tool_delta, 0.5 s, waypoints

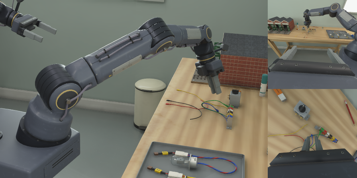R 333 558 1492, 34 93 -10, 43 -26 -86, 17. L -324 382 1579, 91 34 -23, -26 3 -97, 110. Camera 1504, 1 35 94, 100 -3 0

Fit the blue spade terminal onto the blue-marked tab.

R499495506501497485500 L501501500500500500500
